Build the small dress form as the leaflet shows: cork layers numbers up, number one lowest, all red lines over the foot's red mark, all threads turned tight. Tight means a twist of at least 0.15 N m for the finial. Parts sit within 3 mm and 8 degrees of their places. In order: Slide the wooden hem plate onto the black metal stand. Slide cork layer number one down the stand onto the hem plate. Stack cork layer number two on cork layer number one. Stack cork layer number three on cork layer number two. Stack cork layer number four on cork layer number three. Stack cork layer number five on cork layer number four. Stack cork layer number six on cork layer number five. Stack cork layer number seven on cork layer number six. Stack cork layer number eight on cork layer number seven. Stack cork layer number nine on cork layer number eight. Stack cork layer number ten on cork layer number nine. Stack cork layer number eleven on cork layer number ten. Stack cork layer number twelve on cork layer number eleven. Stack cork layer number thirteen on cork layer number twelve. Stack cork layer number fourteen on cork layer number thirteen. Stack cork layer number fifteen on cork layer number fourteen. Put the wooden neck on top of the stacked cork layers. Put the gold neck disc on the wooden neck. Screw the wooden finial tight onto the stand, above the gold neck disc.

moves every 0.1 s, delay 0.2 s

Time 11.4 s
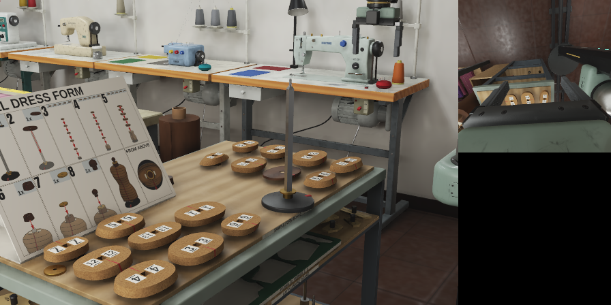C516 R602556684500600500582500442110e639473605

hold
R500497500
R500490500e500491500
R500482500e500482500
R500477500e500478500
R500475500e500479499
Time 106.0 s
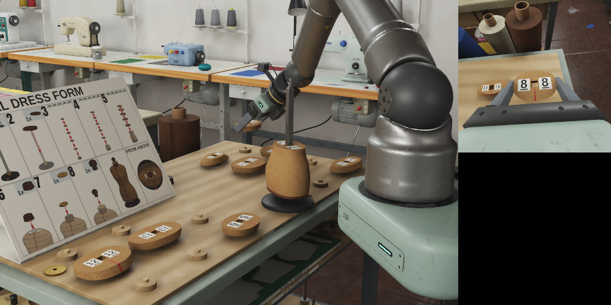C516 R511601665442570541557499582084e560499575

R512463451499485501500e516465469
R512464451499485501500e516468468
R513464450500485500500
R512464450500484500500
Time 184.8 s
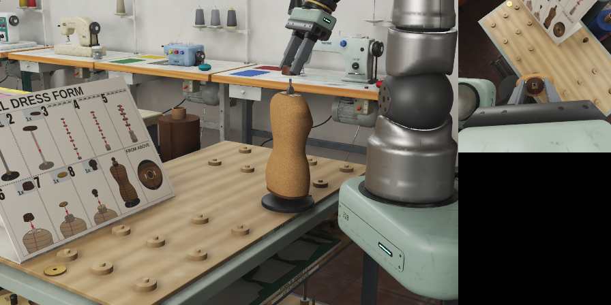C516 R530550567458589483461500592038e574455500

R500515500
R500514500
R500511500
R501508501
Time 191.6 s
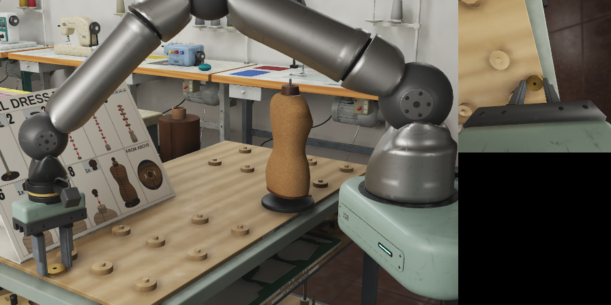C516 R425621486500600500429499430036e492507512

R508463505e516477507
R516464512e520474512
R526465521
R535464526500500499500
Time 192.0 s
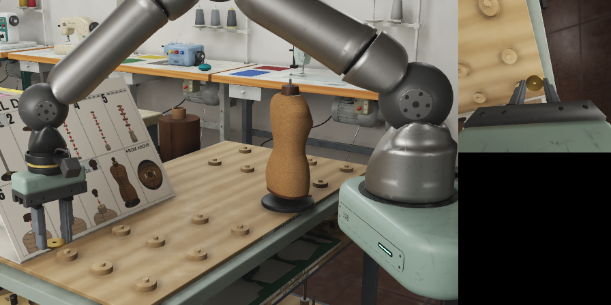C516 R426608487499600500429499430036e497498513

R540465530
R542467531
R542468531
R542468531e547470507
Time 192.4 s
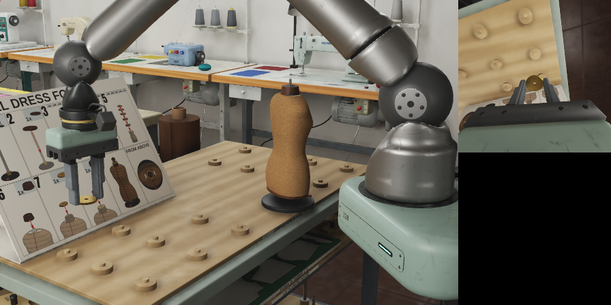C516 R440592498499600500429499430036e512482519

R542469532e548473504
R542469532e548474497
R542468531e548476490
R543468532
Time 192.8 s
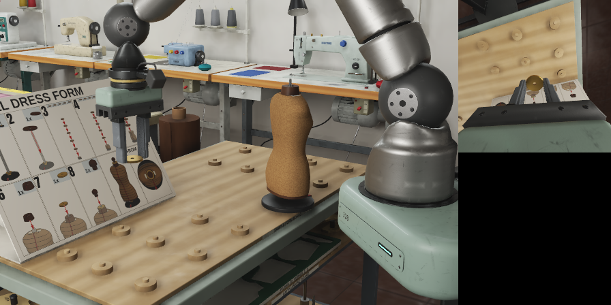C516 R459579513499600500429499430036e533469522

R543470532
R543470532
R543470532
R543471532
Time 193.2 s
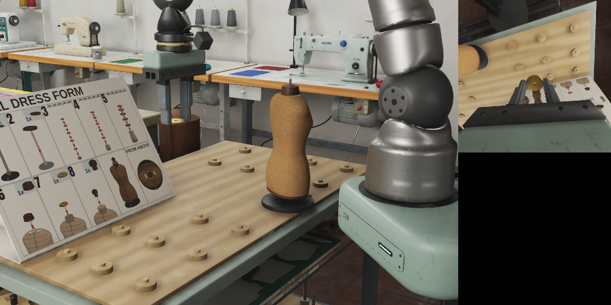C516 R477565527499600500429499430036e554459515

R544472533
R545474534
R546478534
R546484535
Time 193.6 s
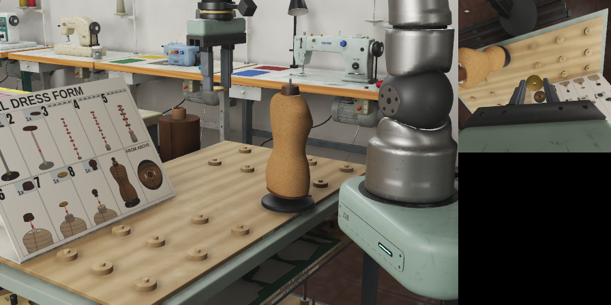C516 R496552541500600500429500430036e567455500

R547493535
R546502532
R538508527
R529511521
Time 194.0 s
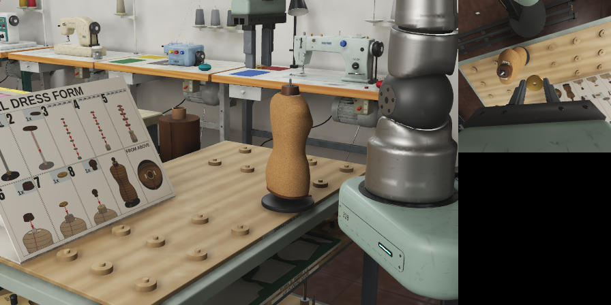C516 R517545556500600499429499430036e573455493

R519511514
R511508507
R505504503
hold
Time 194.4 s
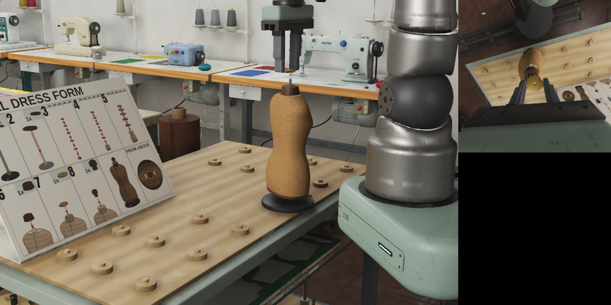C516 R530550566500600499429499430036e573455495

hold
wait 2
R500502500
R500505499
R500507499
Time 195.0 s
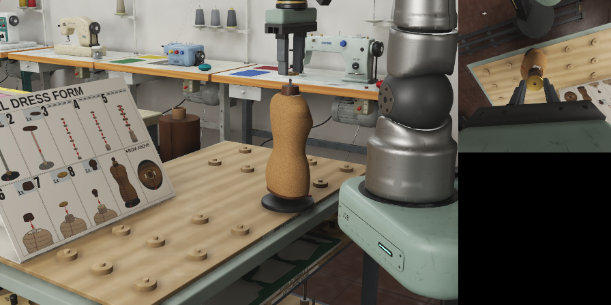C516 R531551566500600500429500430036e573455496

R500507500
R500507500
R500507500
R500507500
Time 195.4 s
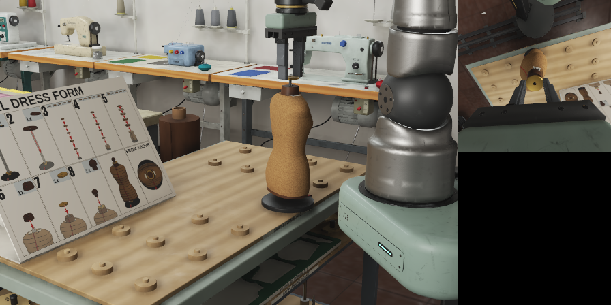C516 R531553566500600500429500430036e573455497

R500505500
R500503500
R500501500500500500513
hold
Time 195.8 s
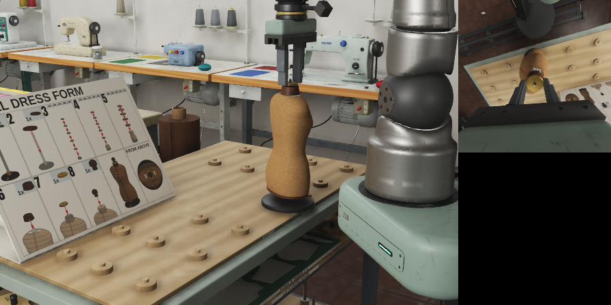C516 R531556566500600500429500430036e572455498

hold
hold
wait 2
R500494500
R500487500
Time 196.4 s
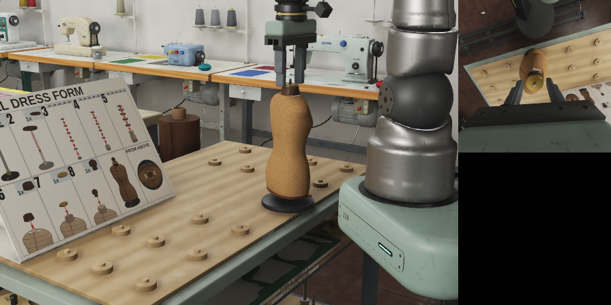C516 R531556566500600500429500430049e572455498

R498482501501499500500
R495482504500497500500
R486488510500493500500
R476496516500489500500
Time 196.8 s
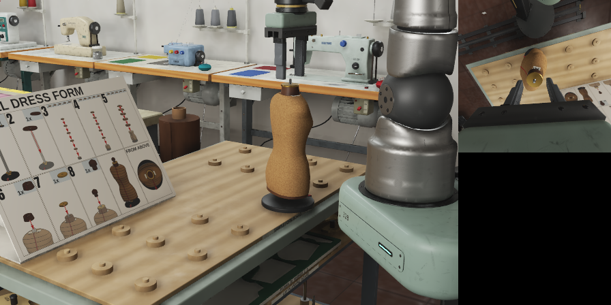C516 R531551566500600500429500429049e573455496

R467506522500484500500
R461513526500481500500
R458519528500480500500e484510551
R459523528500480501496
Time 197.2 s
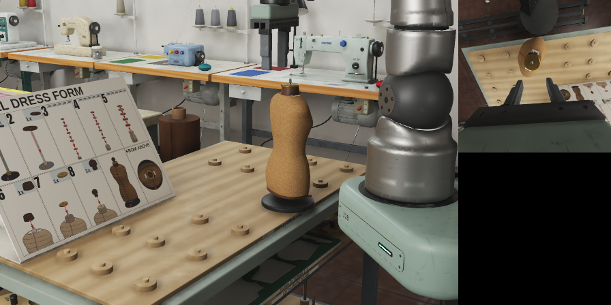C516 R521549573500600500442500419049e569455505

R461526527500480501500
R460528526501479501500
R461530526501480501500
R463532525501480501496
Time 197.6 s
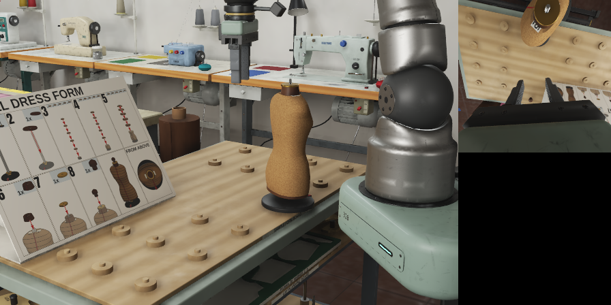C516 R503559585500600499470499405045e561461528

R462533524501480501500
R463534524500481501500
R463534524500481500500
R463534524501481500500
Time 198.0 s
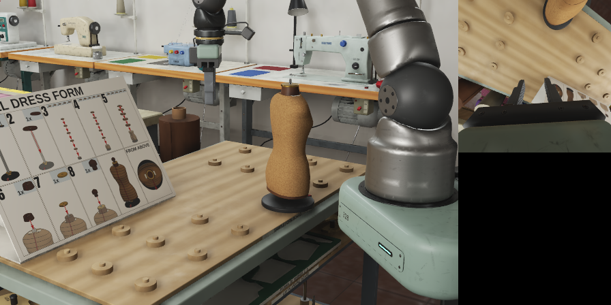C516 R486572595500600500500500400041e550473546

R462535523501481501500
R462535522501481501500
R463534521501482500500
R465533519501483500500
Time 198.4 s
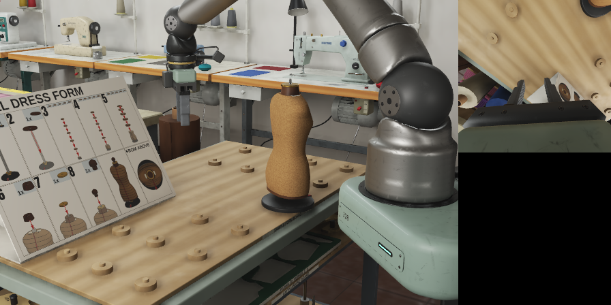C516 R470588606500600499528499404041e537490560

R471529516501486500500
R478524512501489500500
R486517508501493501500
R493511504500497501500
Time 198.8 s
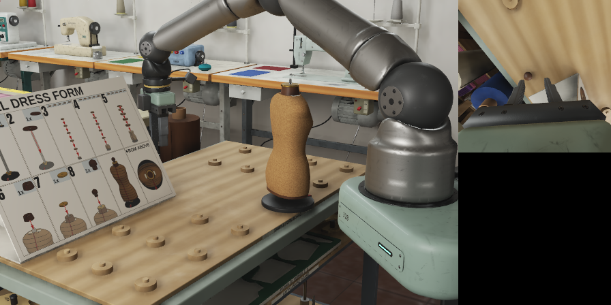C516 R455602613501600499551499414041e525511567

R497505502
hold
hold
hold
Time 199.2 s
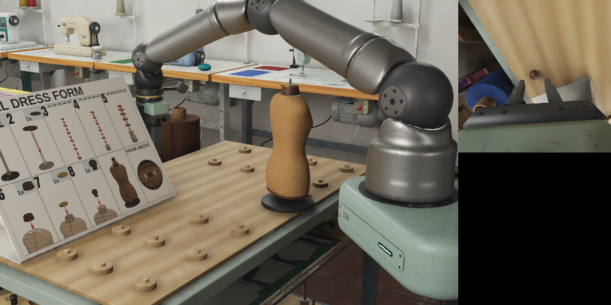C516 R451607616500600500557500418041e521518568

hold
R501505500e502503503
R501511500e501506504
R500519500e499510503
R500523500
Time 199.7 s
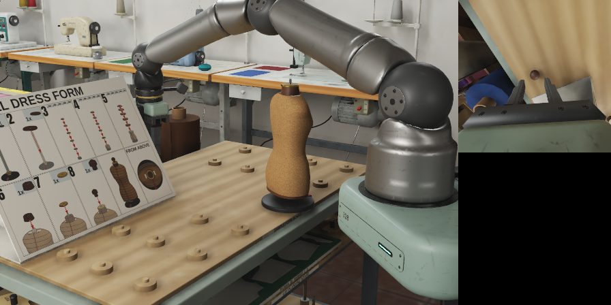C516 R451608616500600500557500418041e521519568

R500521500
R500516500
R500511499
R500508500
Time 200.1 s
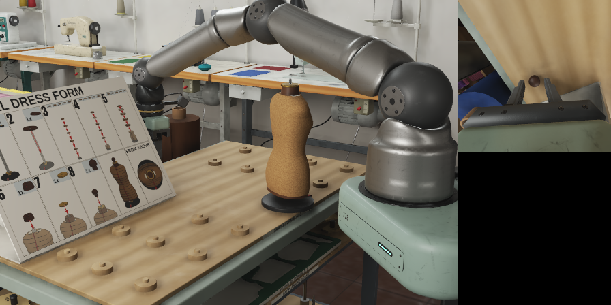C516 R451617616500600500557500418041e520524569

hold
R500500500500500500478
hold
hold
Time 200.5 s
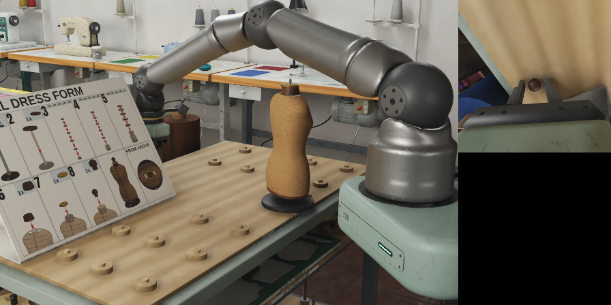C516 R451620616500600500557500418041e520526570

hold
R500499500
R500494500500500500492
R500486500
R503474498500499500500
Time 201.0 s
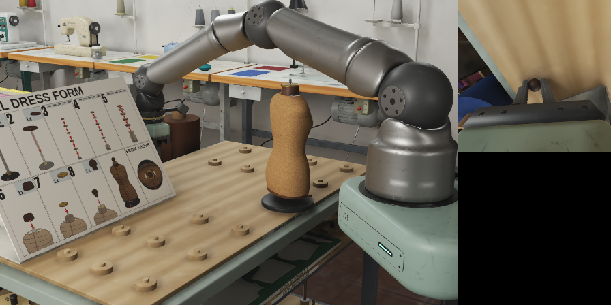C516 R451620616500600500557500418025e520526570

R508465495500497499500
R518457490501493499500
R528455484501489499500
R536455479501486498500
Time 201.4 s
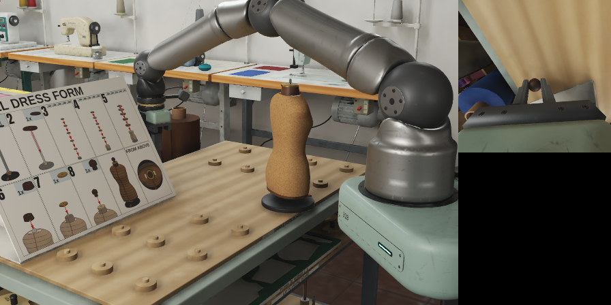C516 R452609615500600500559500419024e522517568

R538457477501485498500e537450486
R539458476501485498500
R539458477501484498500
R538459476500484498500
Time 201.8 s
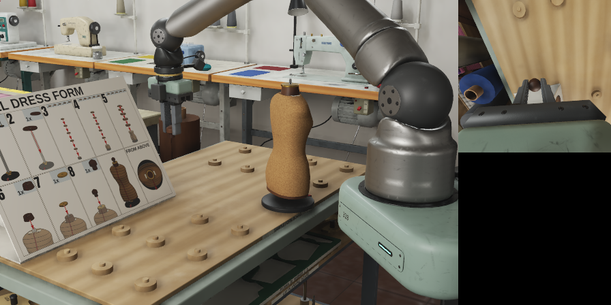C516 R467590606501600503573501432024e537494563

R539459476500484499500
R540459476500484499500
R540460475500484499500
R540462475499483499500
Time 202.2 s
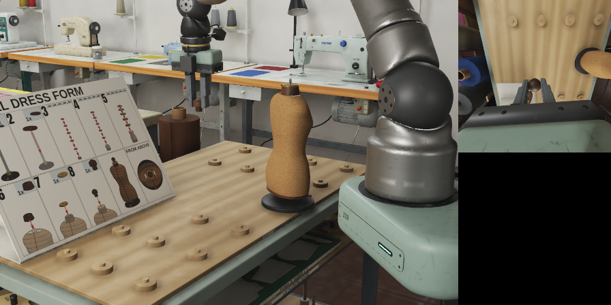C516 R484572596502600505587501451024e553475551

R541463475499482500500
R542467473498482500500
R543471472497481500500
R544480471497480500500
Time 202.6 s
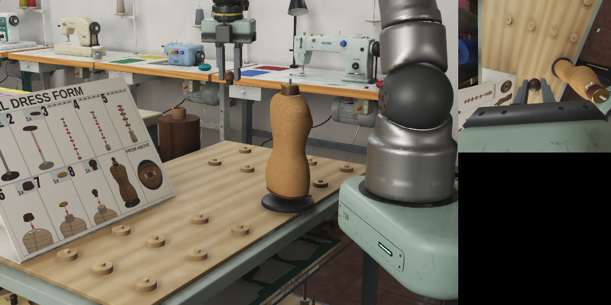C516 R502555586501600506597501475024e568462531

R543490470497480500500
R537498474497483499500
R530503480497486499500
R521505487498491500500
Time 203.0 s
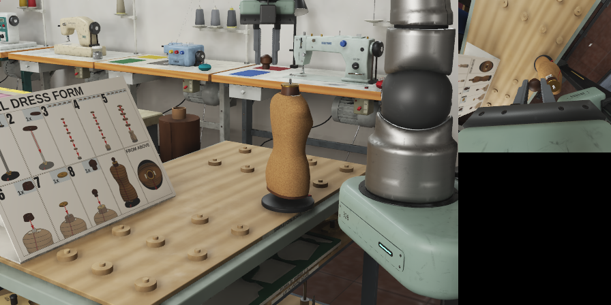C516 R521546573499600503600500504024e570455502

R512504491499495500500e494502486
R505502496
hold
hold
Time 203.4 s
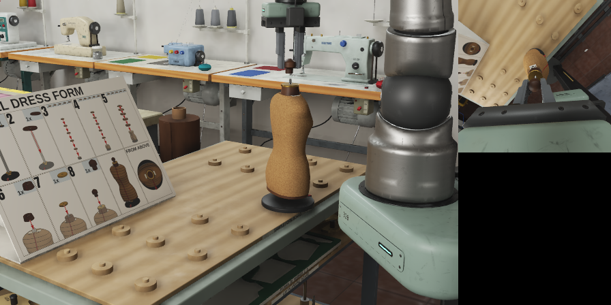C516 R531548566500600500598500519024e567455490

hold
hold
R500503501
R500506501500499500500
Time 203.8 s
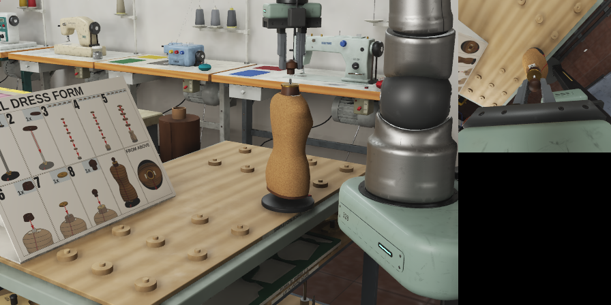C516 R531548566500600500598500519024e566455490

R500508500
R500508500
R499507500
R499508500
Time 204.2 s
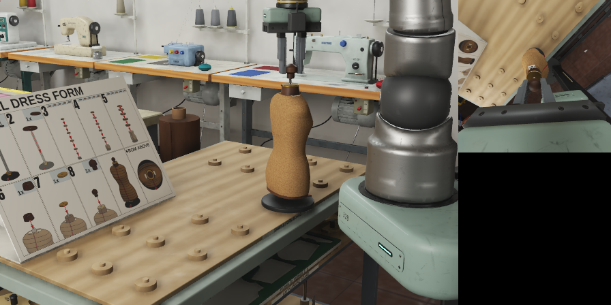C516 R531551566500600500598500520024e567455492

hold
R500501499500504500500
R500501499500524500500
R500501499500544501500
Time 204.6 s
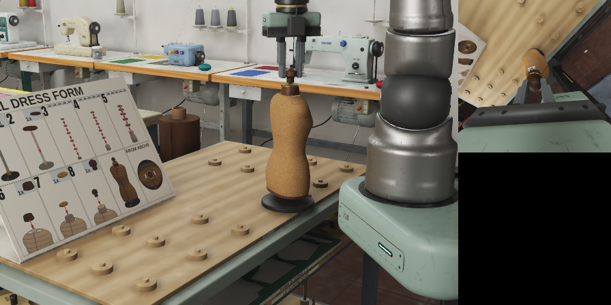C516 R531552567500600500598500519024e567455493

R500501499500553501500e495500498
R500501499499555500500
R500501499499556500500e494501498
R500501499500556500500
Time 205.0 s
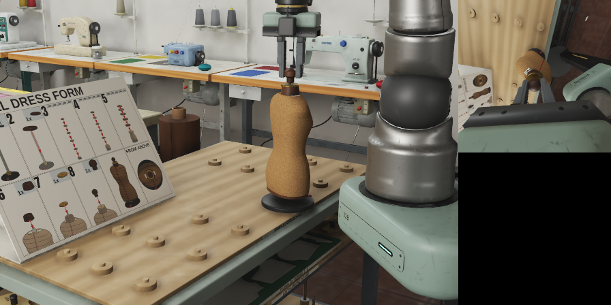C516 R531552567500600501590500456024e566455492

R500501499500555500500
R500501499500555500500e492501496
R500501499500556500500
R500501499500556500500
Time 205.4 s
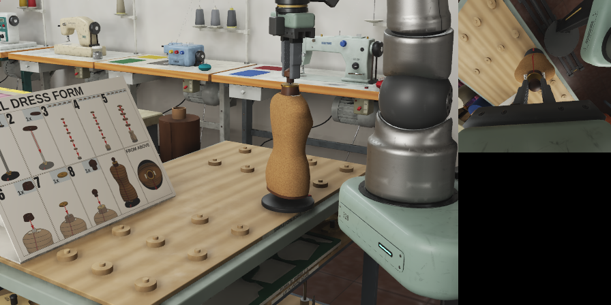C516 R531553566500600500528500404024e564455491

R500501500500555500500
R500501500500555500500e498500499
R500501500500555500500e501500500
R500501500500555500500
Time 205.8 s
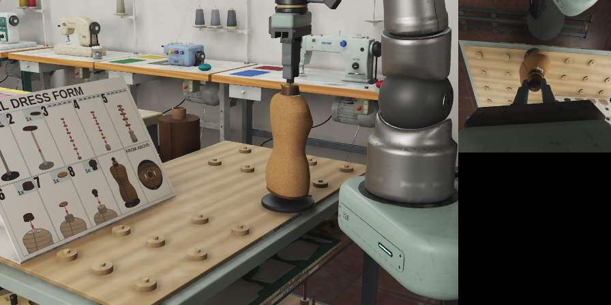C516 R531553566500600500447500415024e561456490

R500501500500555500500e500500499
R500501500500555500500e503499501
R500501500500555500500
R500501500500556500500e500500500
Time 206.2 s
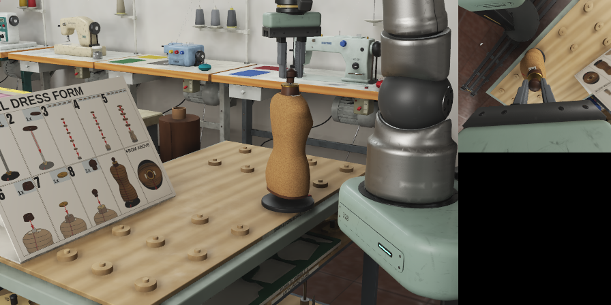C516 R531553566500600500402500482024e561456489

R500501500500556500500
R500501500500555500500e500500500
R500501500500555500500e504499502
R500501500500555500500
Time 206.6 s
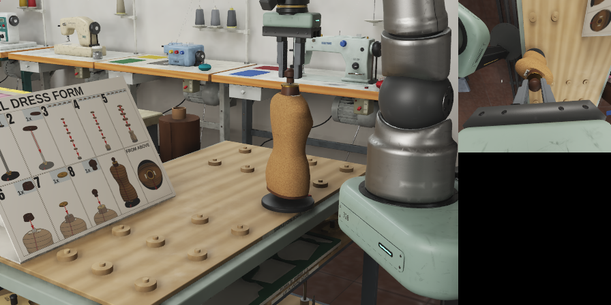C516 R531553566500600500421500562024e560456489

R500501500500556500500e499500500
R500501500500555500500e503499502
R501501500500555500500
R500501499500555500500e499500500
